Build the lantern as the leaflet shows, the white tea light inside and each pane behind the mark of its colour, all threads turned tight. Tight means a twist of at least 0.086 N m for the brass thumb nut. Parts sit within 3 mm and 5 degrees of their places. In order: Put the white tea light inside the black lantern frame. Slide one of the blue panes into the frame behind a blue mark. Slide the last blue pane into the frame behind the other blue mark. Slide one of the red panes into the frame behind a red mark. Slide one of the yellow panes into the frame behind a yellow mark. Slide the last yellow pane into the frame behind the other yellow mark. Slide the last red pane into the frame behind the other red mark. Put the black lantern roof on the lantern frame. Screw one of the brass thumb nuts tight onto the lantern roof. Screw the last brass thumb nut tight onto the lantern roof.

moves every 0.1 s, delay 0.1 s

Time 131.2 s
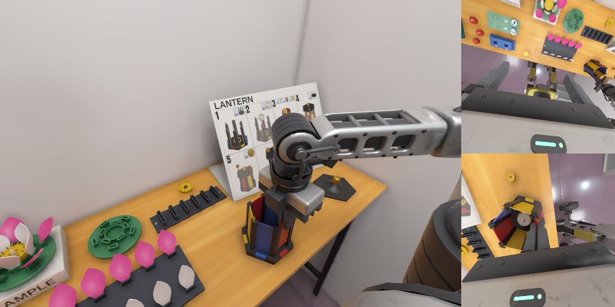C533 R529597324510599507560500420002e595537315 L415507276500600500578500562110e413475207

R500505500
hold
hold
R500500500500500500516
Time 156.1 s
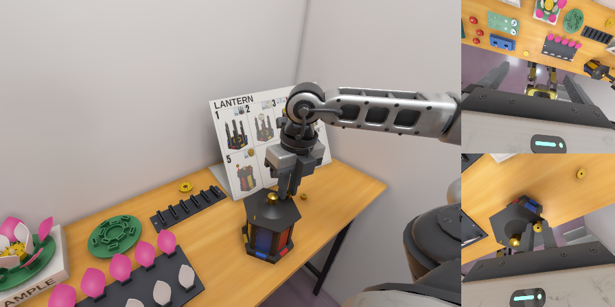C533 R532590340500600500598500520018e599534311 L415507276500600500578500562110e414475207

R500500500500553500500
R500500500500554500500
R500500500500554500500
R500500500500554500500
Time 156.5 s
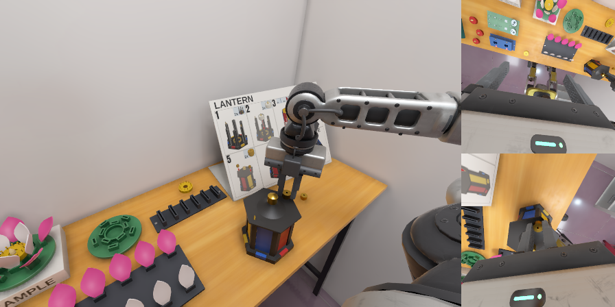C533 R532590340500600500582500443018e599534311 L415507276500600500578500562110e414475207

R500500500500554500500
R500500500500554500500
R500500500500554500500
R500500500500554500500
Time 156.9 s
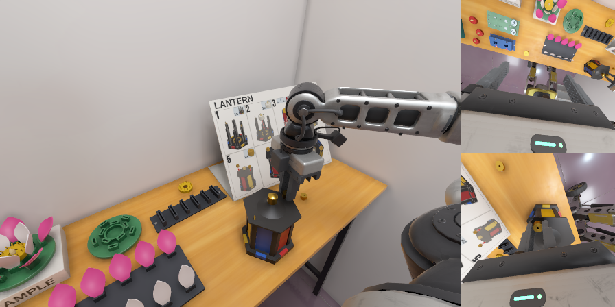C533 R532591340500600500516500401018e598533311 L415507276500600500578500562110e414475207

R500500500500554500500
R500500500500554500500
R500500500500554500500
R500500500500553500500
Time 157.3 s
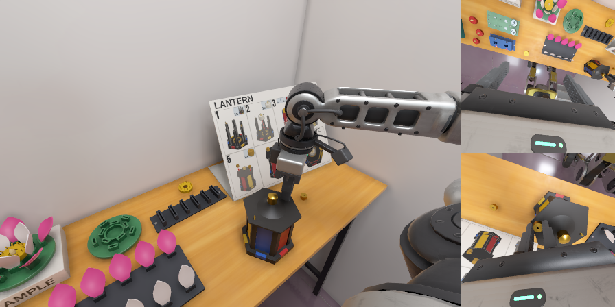C533 R532591340500600500440500420018e598534311 L415507276500600500578500562110e414475207

R500500500500553500500
R500500500500554500500
R500500500500554500500
R500501500500554500500
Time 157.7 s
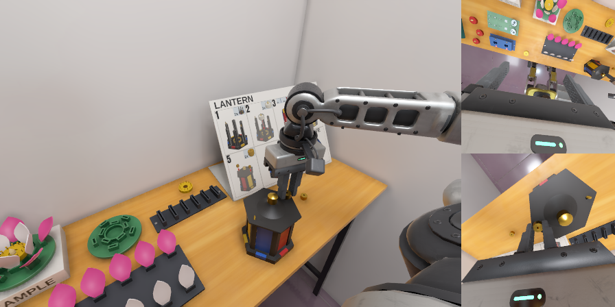C533 R532591340501600500402501478018e598534311 L415507276500600500578500562110e414475207

R500501500500554500500
R500501500500554500500
R500501500500554500500
R500501500500554500500
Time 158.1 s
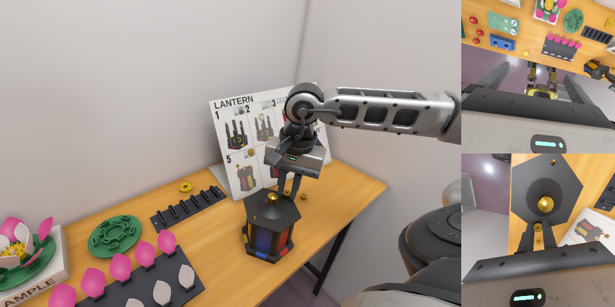C533 R532591340500600500417501556018e598533311 L415507276500600500578500562110e414475207

R500501500500554500500
R500501500500554500500
R500501500500550500500
R500501500500531500500
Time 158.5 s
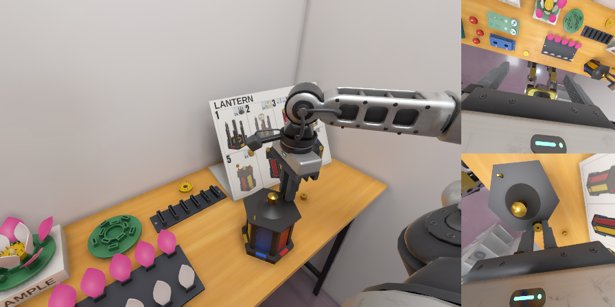C533 R532591340500600500492500600018e598533311 L415507276500600500578500562110e414475207

R500501500500511500510
R500501500500502500509
R500500500500496500500
R500500500500477500500
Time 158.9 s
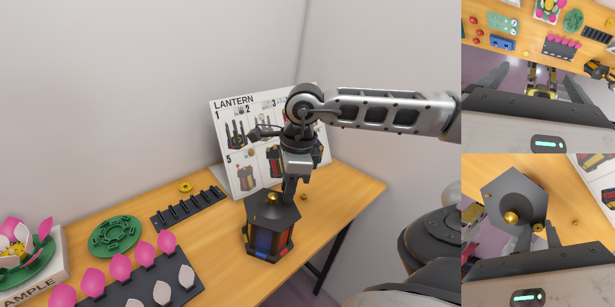C533 R532591340500600499511501599027e598533311 L415507276500600500578500562110e414475207

R500500500500458500500
R500500500500449500500
R500500500500447500500
R500500500500447500500
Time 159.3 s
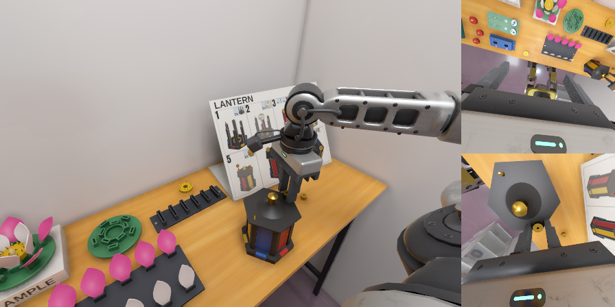C533 R532591340500600499451501587027e598533311 L415507276500600500578500562110e414475207

R500500500500447500500
R500500500500447500500e501502500
R500500500500448500500
R500500500500448501500
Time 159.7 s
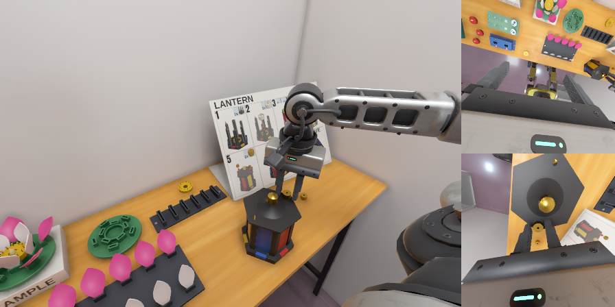C533 R532591340501600500404501526027e598534311 L415507276500600500578500562110e414475208

R500500500500447501500
R500500500500447500500
R500500500500447500500
R500500500500447500500
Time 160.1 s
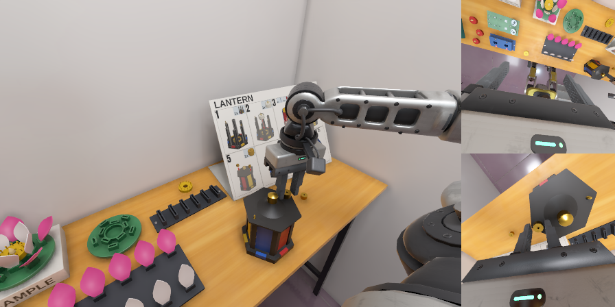C533 R532590340500600500409500459027e598533311 L415506276500600500578500562110e414474208

R500499500500447500500
R500500500500447500500
R500500500500447500500
R500500500500448500500
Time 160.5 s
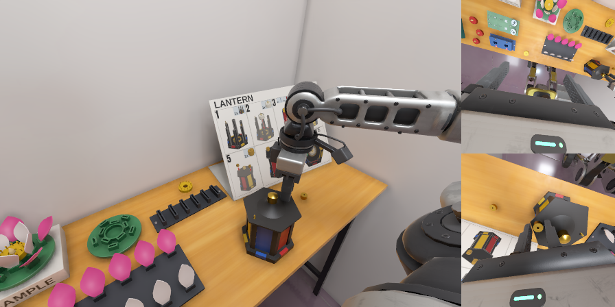C533 R532590340500600500475500403027e598533311 L415506276500600500578500562110e414474208

R500500500500448500500
R500500500500447500500
R500500500500447500500
R500500500500447500500
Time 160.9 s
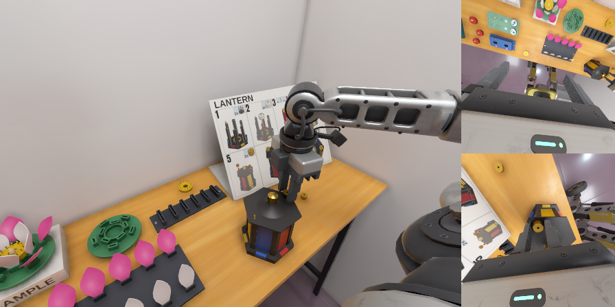C533 R532590340500600500551500414027e598533311 L415506276500600500578500562110e414474207

R500500500500447500500
R500500500500447500500e501503499 Le500499500
R500500500500447500500
R500500501500447500500
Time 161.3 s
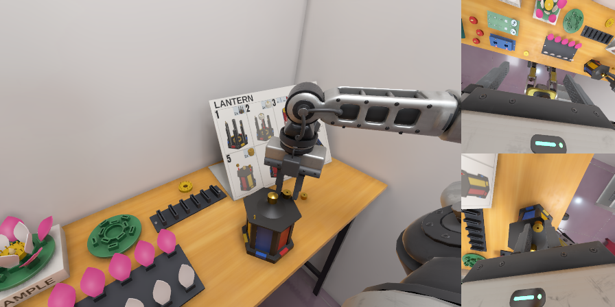C533 R532590340500600500597500477027e598533311 L415506276500600500578500562110e414474207

R500501500500447500500
R500500500500448500500
R500499500500451500500
R500500500500469500500
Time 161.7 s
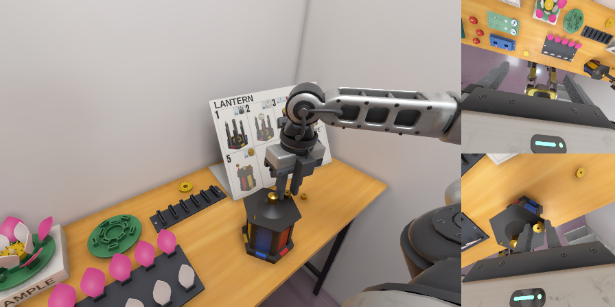C533 R532591340500600500585500552027e599533311 L415507276500600500578500562110e414474207

R500500500500489500500
hold
R500500500500500500473
hold
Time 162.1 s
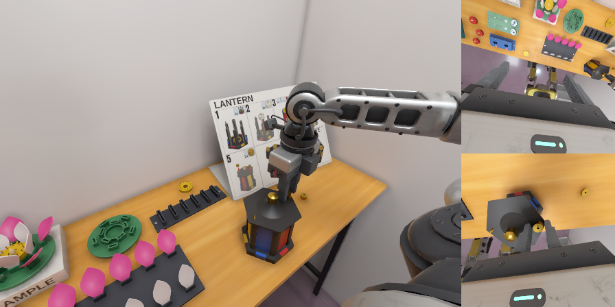C533 R532590340500600500574500567022e599533311 L415507276500600500578500562110e414474207

hold
hold
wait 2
R500500500500522500500
R500500500500544500500
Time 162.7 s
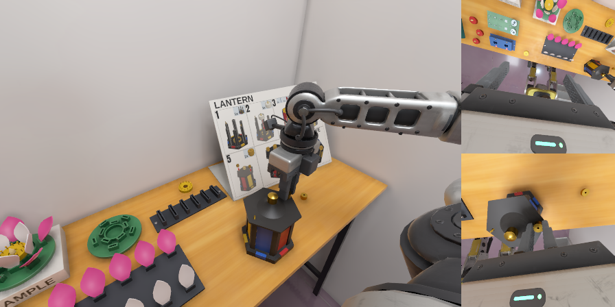C533 R532590340500600500577500564018e599533311 L415507276500600500578500562110e414474207

R500500500500552500500
R500500500500553500500
R500500500500553500500
R500500500500553500500
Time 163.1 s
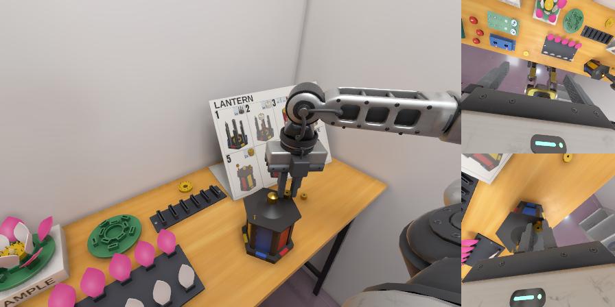C533 R532590340500600500598500482018e598533311 L415507276500600500578500562110e414474207

R500501500500553500500
R500501500500553500500
R500501500500553500500
R500501500500553500500
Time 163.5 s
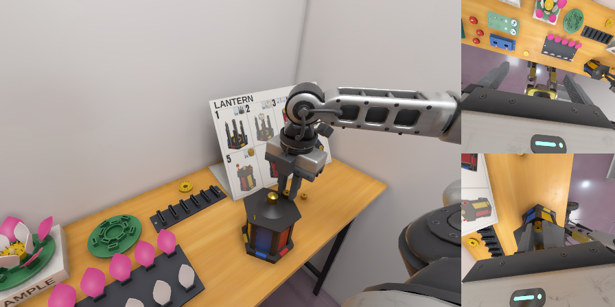C533 R532591340500600500556500417018e598533311 L415507276500600500578500562110e414474207

R500501500500553500500
R500501500500553500500
R500501500500553501500
R500501500500553501500
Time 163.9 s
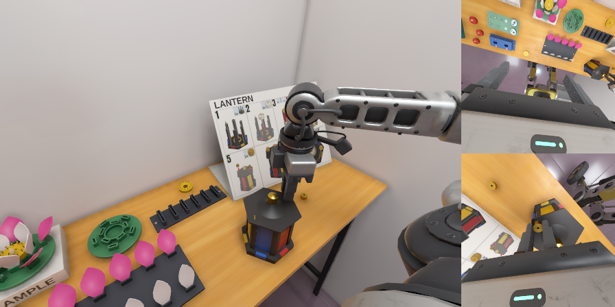C533 R533591340500600500480500402018e598533311 L415507276500600500578500562110e414474207

R500501500500553500500
R500501500500553500500
R500501500500552500500
R500501500500552500500
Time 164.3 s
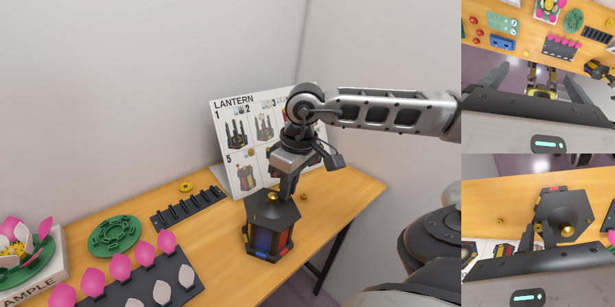C533 R532591340500600500416500445018e598533311 L415507276500600500578500562110e414474207

R500501500500553500500
R500501500500553500500
R500501500500553500500
R500501500500553500500
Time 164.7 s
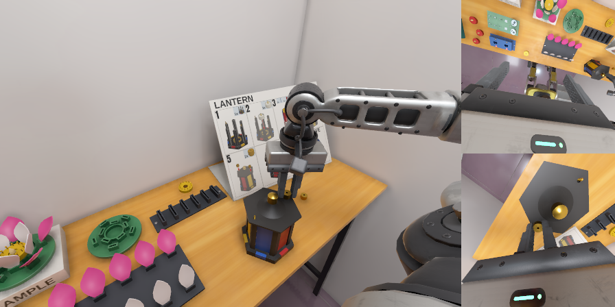C533 R532591340500600500402500521018e598533311 L415507276500600500578500562110e414474207

R500501500500553500500
R500501500500553500500
R500501500500553500500
R500501500500553500500
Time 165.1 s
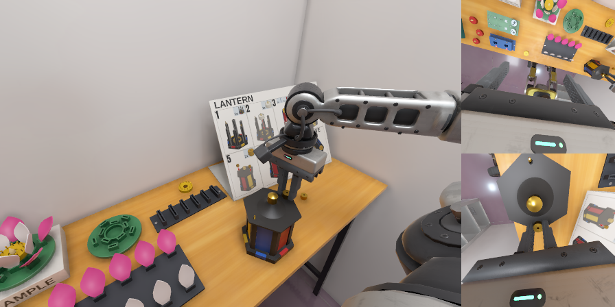C533 R532591340500600500447500584018e598533311 L415507276500600500578500562110e414474207

R500501500500553500500e501503500
R500501500500549500500
R500501500500531500500
R500501500500511500510
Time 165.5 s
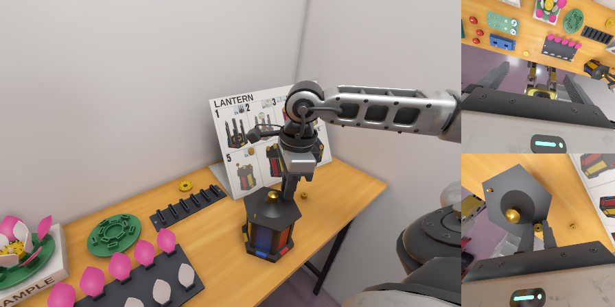C533 R532590340500600500509500600018e598533311 L415506276500600500578500562110e414474208

hold
hold
hold
R500500500500496500500
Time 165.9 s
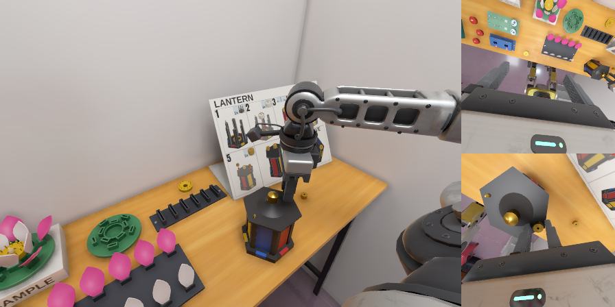C533 R532590340500600500511500599028e598533311 L415506276500600500578500562110e414474208

R500500500500478500500
R500500500500459500500
R500500500500450500500
R500500500500448500500
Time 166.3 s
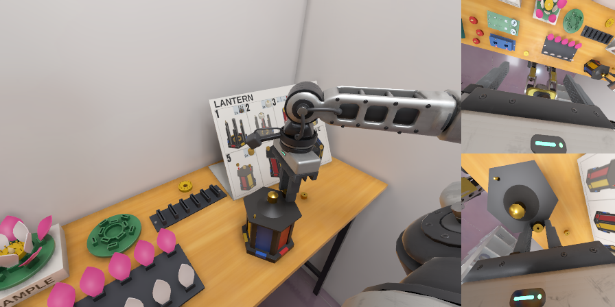C533 R532590340500600500470500595028e598533311 L415506276500600500578500562110e414474208

R500500500500448500500
R500500500500448500500
R500500500500448500500
R500500500500448500500
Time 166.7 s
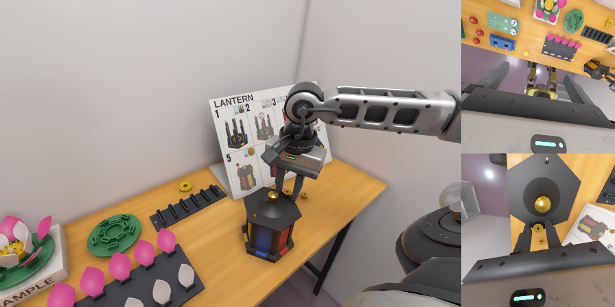C533 R532590340501600500407501538028e598533311 L415506276500600500578500562110e414474208

R500500500500447500500
R500500500500447500500
R500500500500448500500
R500500500500448500500
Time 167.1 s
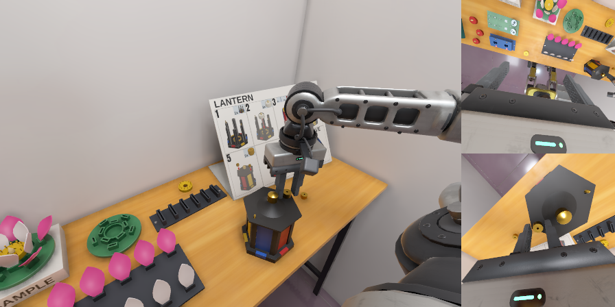C533 R532590340501600500408501461028e598533311 L415506276500600500578500562110e414474208

R500500500500448500500
R500500500500448500500
R500500500500448500500
R500500500500448500500
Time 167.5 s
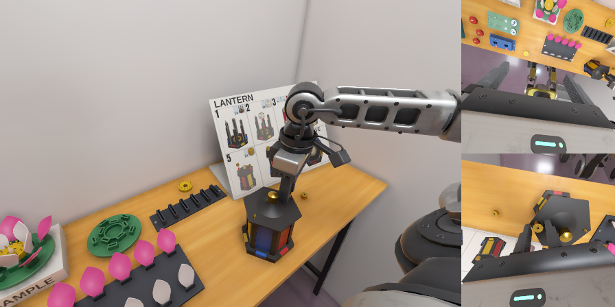C533 R532590340500600500454501411028e598533311 L415506276500600500578500562110e414474208

R500500501500448500500
R500500501500448500500
R500500500500447500500
R500500500500447500500
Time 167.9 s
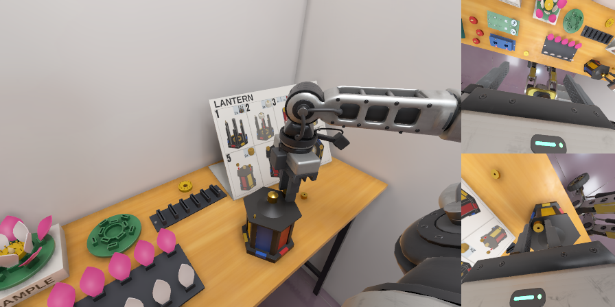C533 R532590340500600501530501404028e598532311 L415506276500600500578500562110e414474208

R500500500500448500500
R500500500500448500500
R500500500500448500500
R500500500500448500500
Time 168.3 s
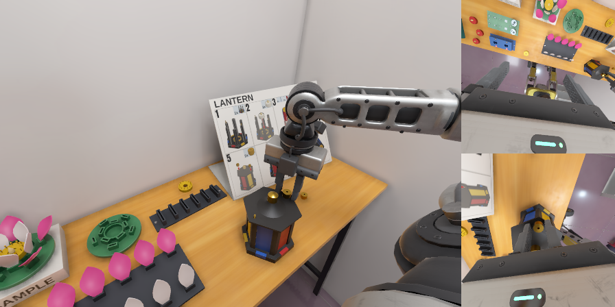C533 R532590340500600500589501454028e598532311 L415506276500600500578500562110e414474208

R500500500500448500500e501502501
R500500500500448500500
R500500500500447500500
R500500499500451499500
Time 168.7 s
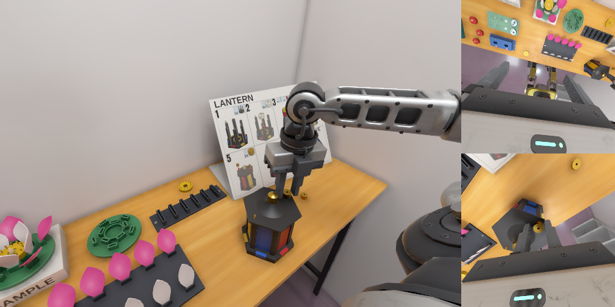C533 R532590340499600500592501539028e598532311 L415506276500600500578500562110e414474208

R500500500500470500500
R500500500500489500500
hold
R500500500500500500472
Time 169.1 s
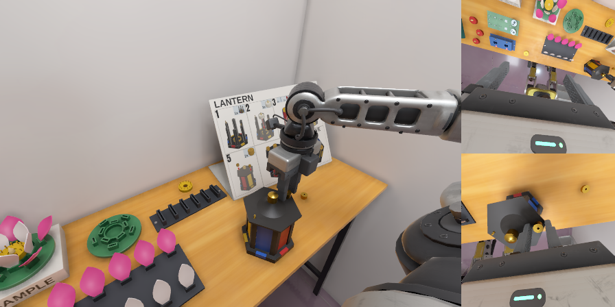C533 R532590340500600500578500562028e598533311 L415506276500600500578500562110e414474208

hold
hold
hold
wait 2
R500500500500522500500
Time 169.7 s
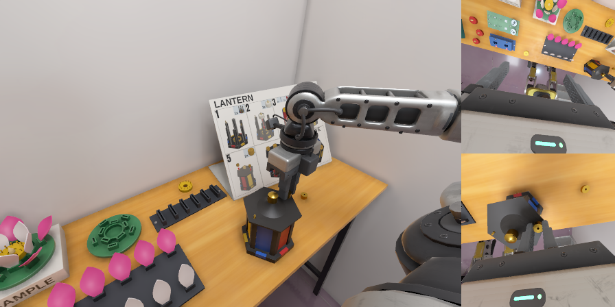C533 R532590340500600500578500562018e598533311 L415506276500600500578500562110e414474208

R500500500500544500500
R500500500500552500500
R500500500500552500500
R500500500500552500500
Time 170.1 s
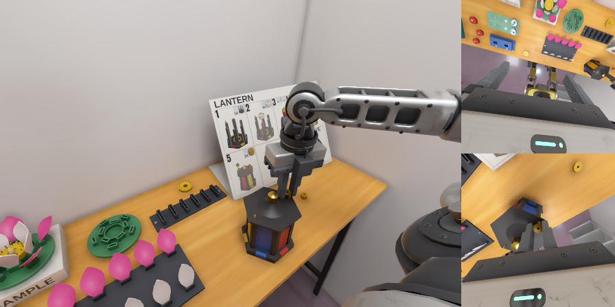C533 R532590340500600500600500506018e598532311 L415506276500600500578500562110e414474208

R500500500500552500500
R500500500500552500500
R500500500500552500500
R500500500500552500500
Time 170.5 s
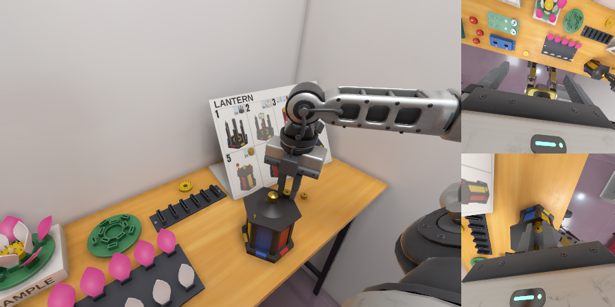C533 R532590340500600500575500434018e598532311 L415506276500600500578500562110e414474208

R500500500500553500500
R500500500500553500500
R500500500500552500500
R500500500500552500500
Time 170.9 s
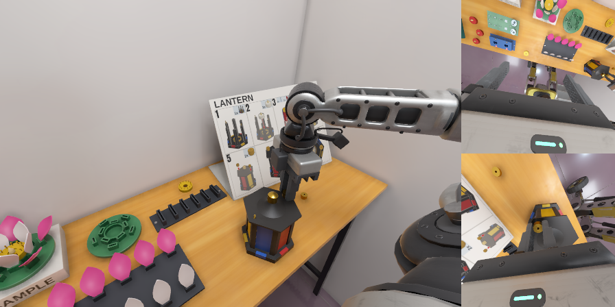C533 R533590340500600500506500400018e598532311 L415506276500600500578500562110e414474208

R500500500500552500500
R500500500500552500500
R500500500500553500500
R500500500500553500500
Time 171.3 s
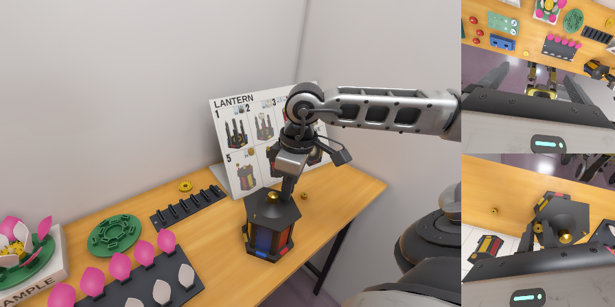C533 R533590340500600500434500425018e598532311 L415506276500600500578500562110e414474208

R500500500500552500500
R500500501500552500500
R500500501500552500500
R500500500500552500500
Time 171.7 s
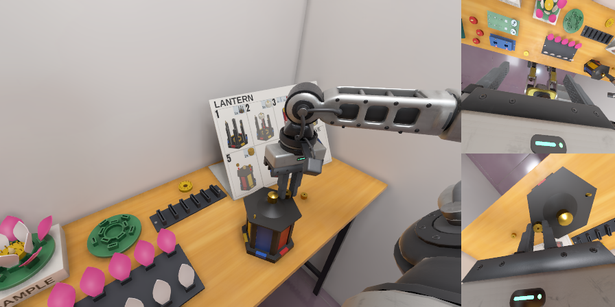C533 R532590340501600500400501493018e598532311 L415506276500600500578500562110e414474208

R500501500500552500500
R500501500500553500500
R500501500500553500500
R500501500500552500500
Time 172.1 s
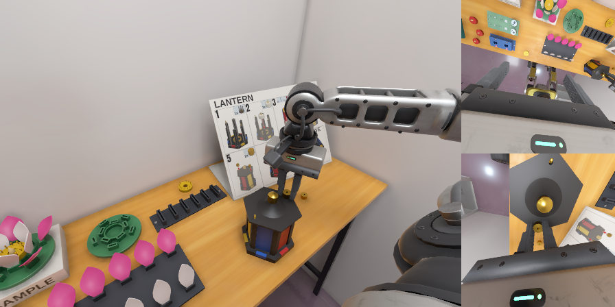C533 R532590340500600500425501566018e598532311 L415506276500600500578500562110e414474208

R500501500500552500500
R500501500500552500500
R500501500500549500500
R500501500500531500500
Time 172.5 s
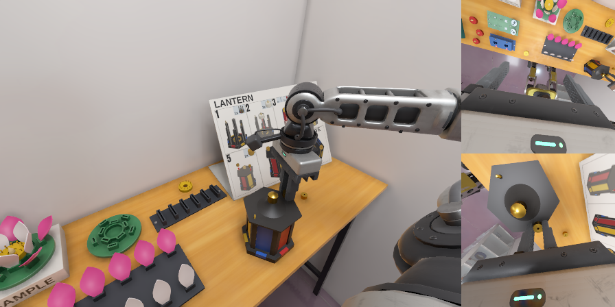C533 R532591340500600500493500600018e598532311 L415506276500600500578500562110e414474208

R500501500500511500510
hold
hold
hold
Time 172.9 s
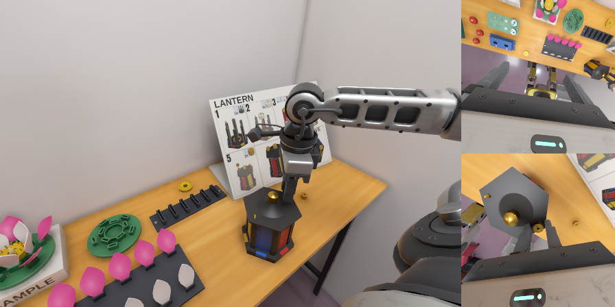C533 R532591340500600499511501599028e598532311 L415506276500600500578500562110e414474208

R500499500500496500500
R500499500500478500500
R500500500500459500500
R500500500500450500500
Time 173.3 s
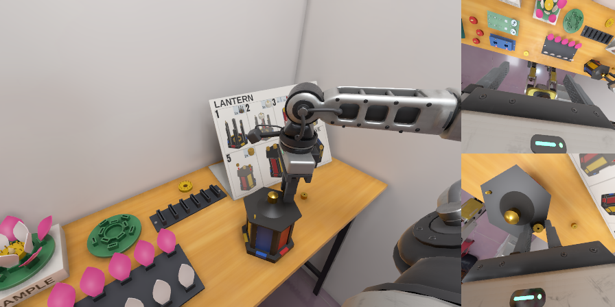C533 R532591340500600499489501599028e598532311 L415506276500600500578500562110e414474208

R500500500500448500500
R500500500500447500500
R500500500500447500500e502503501
R500500500500448500500
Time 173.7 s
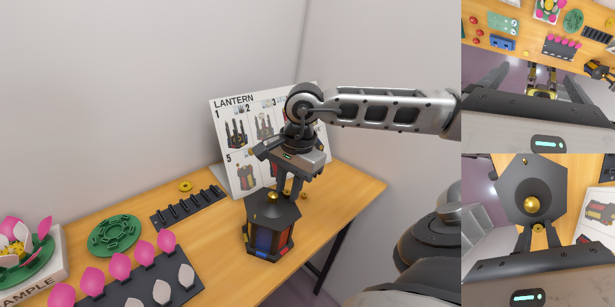C533 R532591340500600499422501563028e598532311 L415506276500600500578500562110e414474208

R500500500500448500500
R500500500500448500500
R500500500500448500500
R500500500500448500500
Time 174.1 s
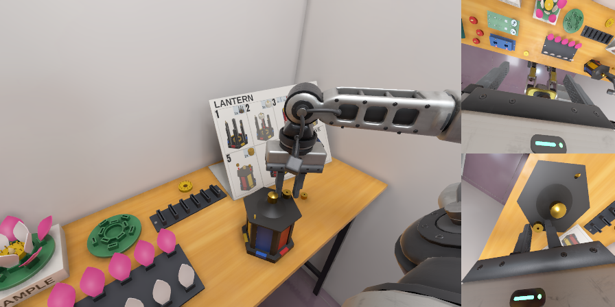C533 R532591340501600500401501490028e598533311 L415506276500600500578500562110e414474208

R500500500500447500500
R500500500500447501500
R500500500500448501500
R500499500500448500500
